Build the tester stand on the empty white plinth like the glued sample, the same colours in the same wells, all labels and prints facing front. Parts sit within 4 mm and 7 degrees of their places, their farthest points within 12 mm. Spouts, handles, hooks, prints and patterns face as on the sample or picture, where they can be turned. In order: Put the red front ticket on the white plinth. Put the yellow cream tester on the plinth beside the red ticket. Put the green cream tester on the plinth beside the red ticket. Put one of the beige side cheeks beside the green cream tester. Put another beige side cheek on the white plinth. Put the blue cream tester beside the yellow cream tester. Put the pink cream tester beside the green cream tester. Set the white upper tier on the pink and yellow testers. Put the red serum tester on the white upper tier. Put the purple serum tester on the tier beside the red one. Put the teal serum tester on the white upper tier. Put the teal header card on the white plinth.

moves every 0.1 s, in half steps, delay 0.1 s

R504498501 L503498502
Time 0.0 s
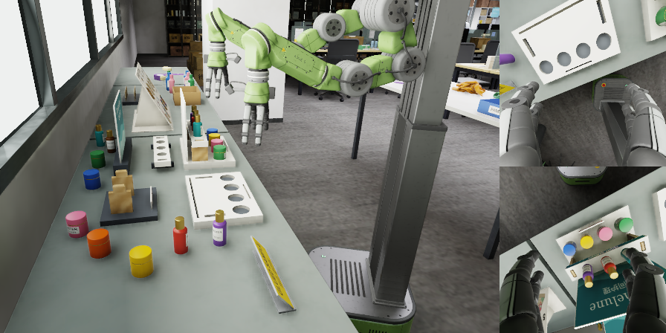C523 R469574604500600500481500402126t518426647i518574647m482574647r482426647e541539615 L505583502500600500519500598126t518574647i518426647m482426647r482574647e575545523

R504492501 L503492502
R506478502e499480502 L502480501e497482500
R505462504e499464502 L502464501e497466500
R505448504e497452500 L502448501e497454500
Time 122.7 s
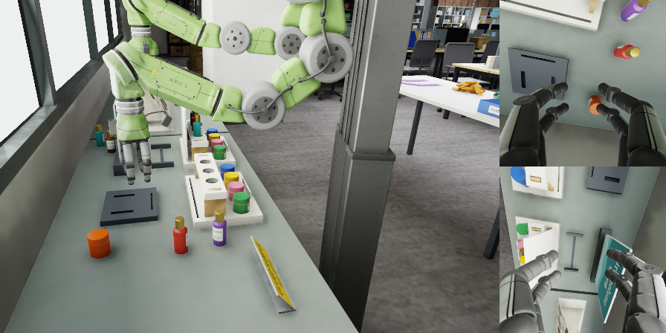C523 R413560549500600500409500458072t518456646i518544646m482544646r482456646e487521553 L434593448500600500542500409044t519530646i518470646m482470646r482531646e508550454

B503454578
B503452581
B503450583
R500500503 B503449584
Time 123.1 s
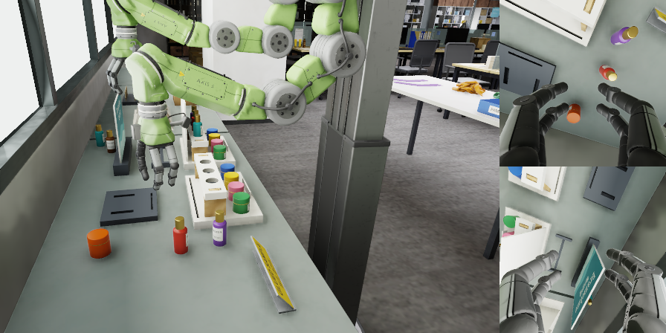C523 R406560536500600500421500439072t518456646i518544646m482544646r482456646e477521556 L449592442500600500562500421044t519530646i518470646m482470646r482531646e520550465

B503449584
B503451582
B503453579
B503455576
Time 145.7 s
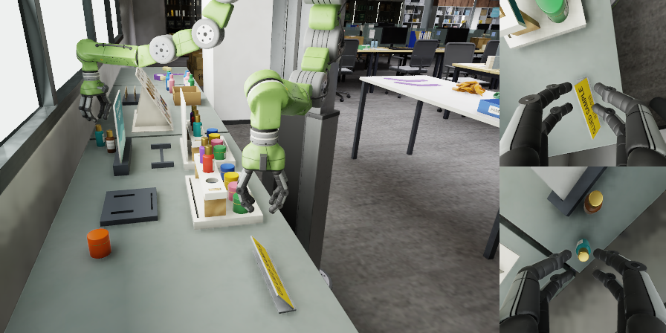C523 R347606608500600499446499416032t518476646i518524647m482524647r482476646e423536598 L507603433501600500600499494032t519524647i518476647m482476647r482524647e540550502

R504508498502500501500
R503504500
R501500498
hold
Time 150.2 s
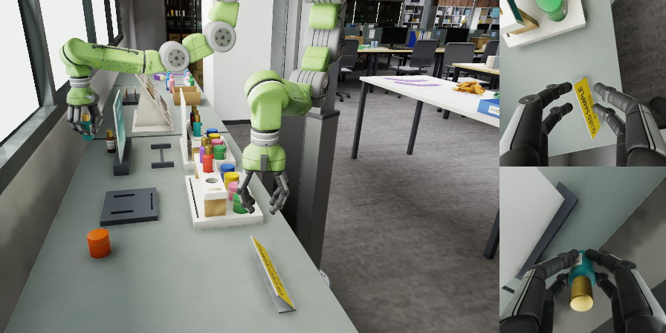C523 R363599545500600500441500419008t519487646i518511646m482513647r482486647e436539574 L508603432501600500600499494032t519524647i518476647m482476647r482524647e540550502

R575482411498504499500
R580484417e538504476
R587486425498504499500e540508480
R591488429
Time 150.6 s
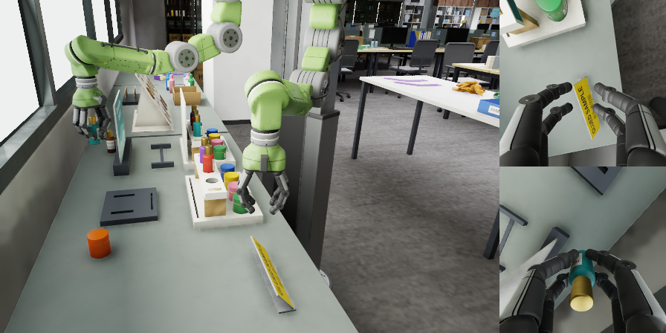C523 R381595524499600500439499421008t519487646i518511646m482513647r482486647e446540567 L508603432501600500600499494032t519524647i518476647m482476647r482524647e540550502

R595488434500504500500
R600490437501504498500
R600488440500504497500
R601486443498504499500
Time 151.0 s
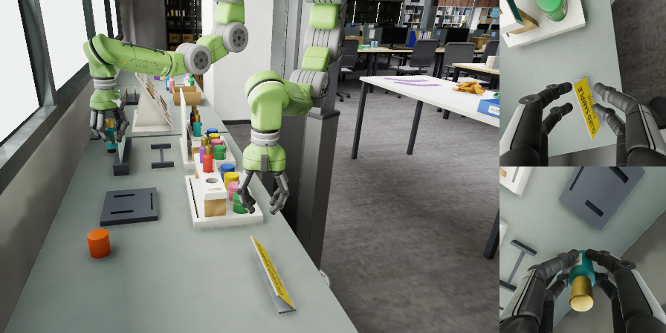C523 R398593511499600500436500423008t519487646i518511646m482513647r482486647e453540565 L508603432501600500600499494032t519524647i518476647m482476647r482524647e540550502

R601484446498504499500
R603484447
R604484448500504497500
R605484451e529492484
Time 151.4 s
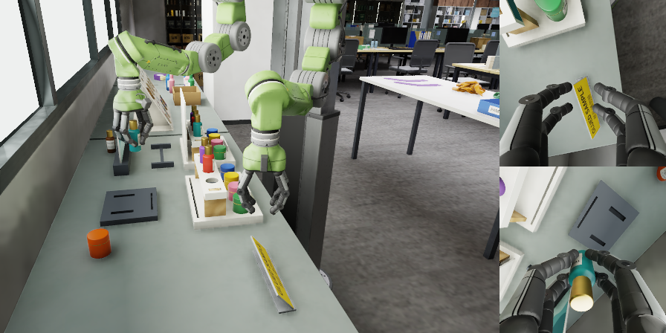C523 R419590499499600500435499424008t519487646i518511646m482513647r482486647e462538564 L508603432501600500600499494032t519524647i518476647m482476647r482524647e540550502

R603480453498504499500e528494483
R605480454
R608480456500502500500
R608484459501502498500
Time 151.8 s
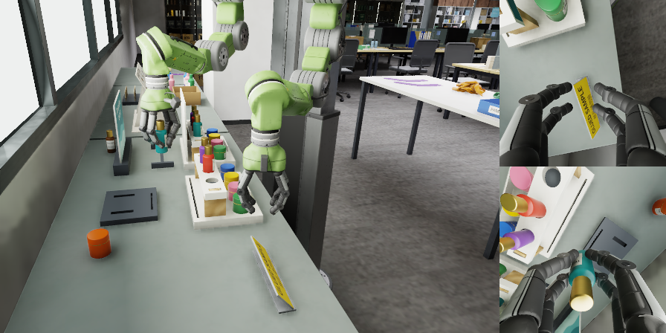C523 R444586488499600499432499426008t519487646i518511646m482513647r482486647e470535560 L508603432501600500600499494032t519524647i518476647m482476647r482524647e540550502

R606492459500504497500
R603506460
R592532464
R576554472
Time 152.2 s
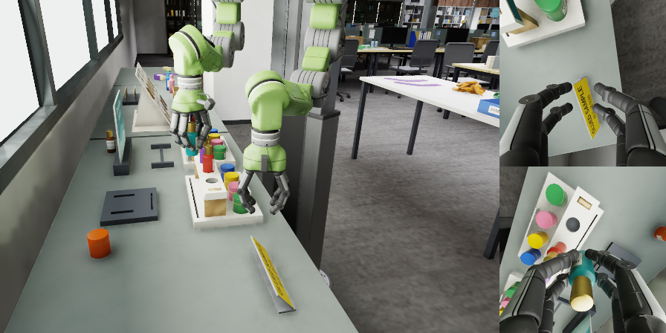C523 R467586479500600500431500428008t519487646i518511646m482513647r482486647e476533554 L508603432501600500600500494032t519524647i518476647m482476647r482524647e540550502

R546558485
R519546494
R504532501
R500520503
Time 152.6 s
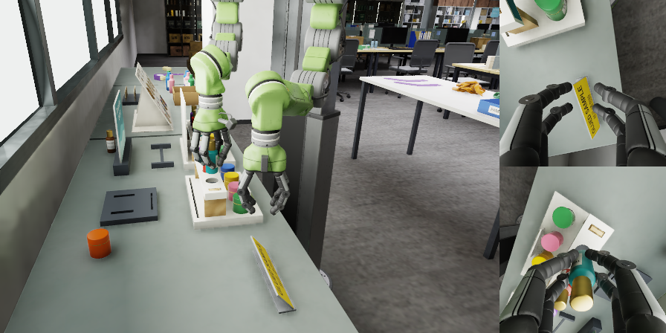C523 R475596475500600500431500428008t519487646i518511646m482513647r482486647e478536553 L508603432500600500600500494032t519524647i518476647m482476647r482524647e540550502

R499510504
R500504503
R500502503
hold
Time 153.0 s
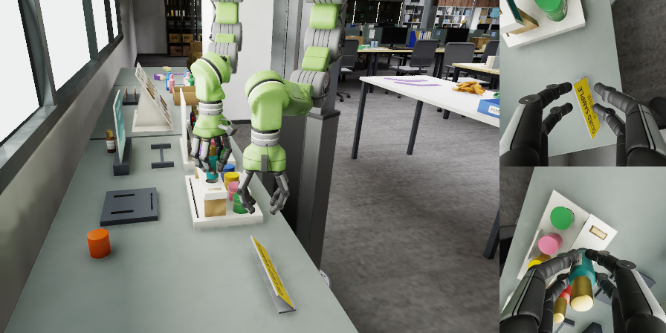C523 R475599475500600500431500428008t519487646i518511646m482513647r482486647e478537553 L508603432500600500600500494032t519524647i518476647m482476647r482524647e540550502

hold
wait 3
R496498505
hold
hold
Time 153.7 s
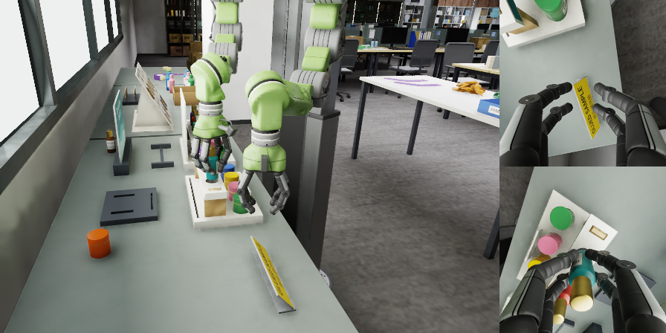C523 R475599476500600500431500428008t519487646i518511646m482513647r482486647e478537553 L508603432500600500600500494032t519524647i518476647m482476647r482524647e540550502

hold
R499504504
R499510504
R500516503e500510497
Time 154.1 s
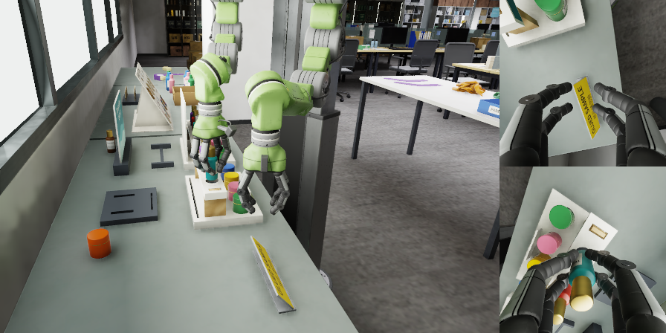C523 R475600476500600500431500428008t519487646i518511646m482513647r482486647e478538553 L508603432500600500600500494032t519524647i518476647m482476647r482524647e540550502

R499518502e500514497 Le498502499
R500518503
R500514503
hold
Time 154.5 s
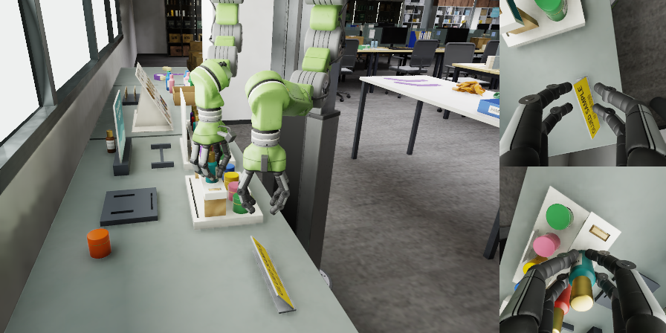C523 R475604476500600500431500428008t519487646i518511646m482513647r482486647e478540553 L508603432500600500600500494032t519524647i518476647m482476647r482524647e540550502

R500502503
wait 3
Rt500503499i500496498m500493497r500506498
Rt500497500i500503500m500501499r500499499
Rt500493500i500508500m500507500r500494500
Rt500493500i500509500m500508500r500494500
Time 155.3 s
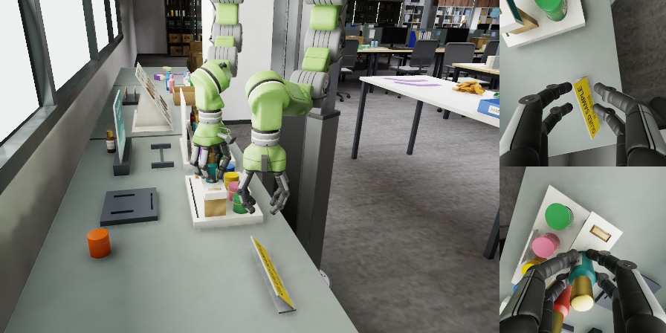C523 R475605476500600500431500428014t519484646i518514646m482515647r482484646e478540553 L508603432500600500600500494032t519524647i518476647m482476647r482524647e540550501

Rt500494500i500509500m500507500r500494500
Rt500498500i500504500m500503500r500498500
Ri500501500
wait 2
R500480503t500497500i500503500m500503500r500497500
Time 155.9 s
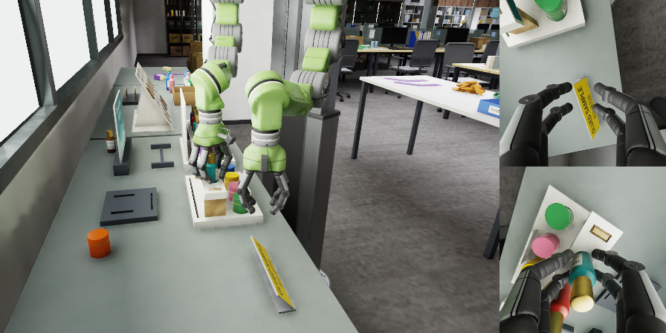C523 R475605476500600500431500428026t519479646i518521646m482521647r482479646e478540553 L508603432500600500600500494032t519524647i518476647m482476647r482524647e540550502

R499456504
R500426503
R496408505
R483408512
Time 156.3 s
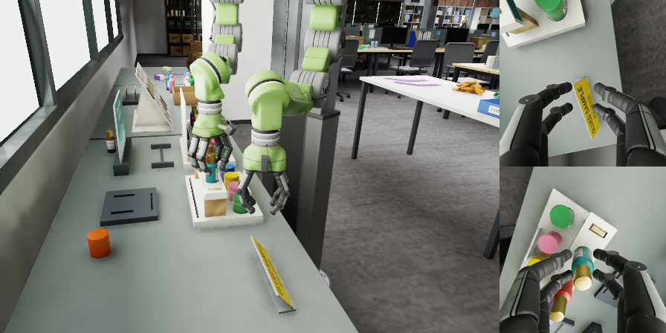C523 R475596476500600499431500428031t519477646i518524646m482523647r482477646e478537554 L508603432500600500600500494032t519524647i518476647m482476647r482524647e540550502

R466422525502502501500t500502500i500498500m500497500r500503500
R440442540502506501500t500505500i500496500m500495500r500505500
R420458553500510500500r500504500
R409472561501514498500t500501500i500499500e475498536
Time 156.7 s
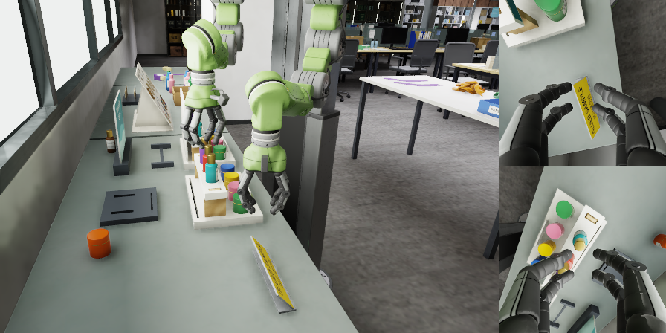C523 R466579481500600499429499429026t519480646i518522646m482521647r482479646e475530559 L508603432500600500600500494032t519524647i518476647m482476647r482524647e540550501

R407480563503516500500t500504499i500493498m500492498r500507498e478500533
R406484562502516501500t500501500i500499500m500498500r500501500e477498530
R406484562502518501500t500504499i500495499m500495498r500505498e480496527
R406484562502518501500t500498501i500501501m500504501r500497501e479500522
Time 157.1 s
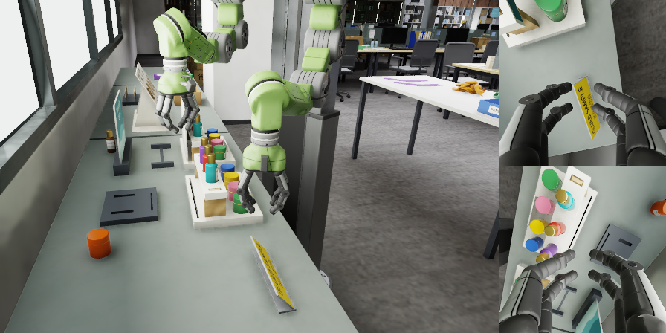C523 R446575494500600499422500438020t519482646i518518646m482516646r482483646e470530566 L508603432500600500600500494032t519524647i518476647m482476647r482524647e540550501

R407482560502520501500i500501501e476506515 Le498498499
R407482560502520501500m500504501
R407484560502520501500
R409484564502520501500
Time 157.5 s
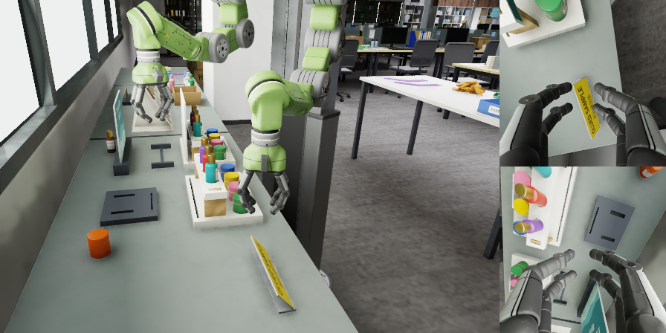C523 R429572504500600500414500448022t519481647i518518646m482519647r482481646e466530569 L508603432500600500600500494032t519524647i518476647m482476647r482524647e540549501

R412484567499520502500
R417486573499518502500
R423488579502518501500e476502515 Le498498499
R429492587502518501500
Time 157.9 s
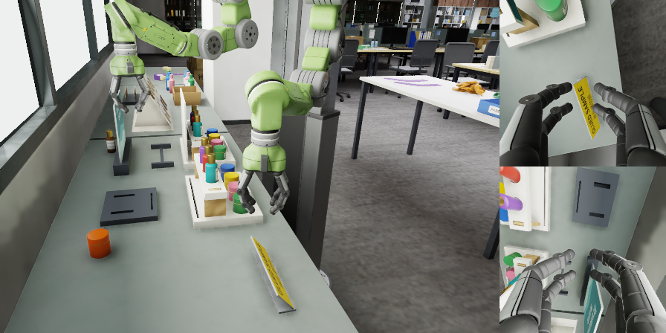C523 R408569520501600499407500462022t519481647i518518646m482519647r482481646e460528573 L508603432500600500600500494032t519524647i518476647m482476647r482524647e540549502

R435494589502516501500
R442496587502514501500
R450496580500512503500
R464498561500508503500
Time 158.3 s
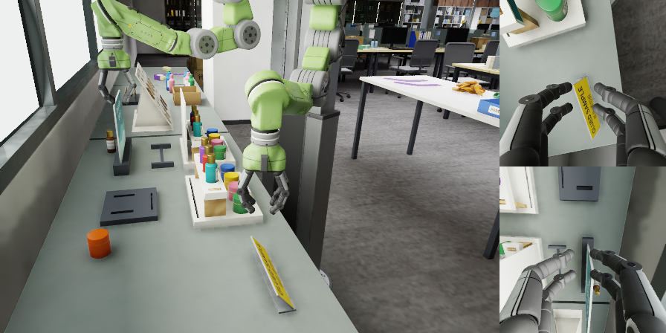C523 R396568536501600500404500472022t519481647i518518646m482519647r482481646e457528576 L508603432500600500600500494032t519524647i518476647m482476647r482524647e540549502

R476498542502504501500
R485498524
R492498514
R498498509
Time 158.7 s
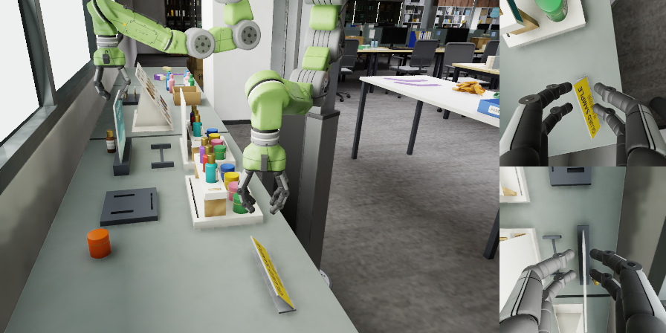C523 R389567546500600500403500476022t519481647i518518646m482519647r482481646e455528579 L508603432500600500600500494032t519524647i518476647m482476647r482524647e540549502

R500498507
hold
hold
hold
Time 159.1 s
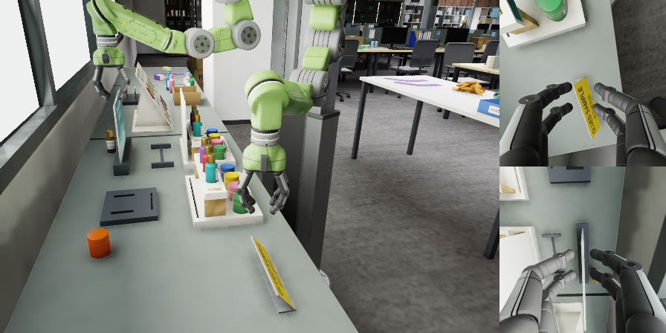C523 R389567547500600500403500476022t519481647i518518646m482519647r482481646e455528579 L508603432500600500600500494032t519524647i518476647m482476647r482524647e540549502

hold
hold
R503500500
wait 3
R503520502
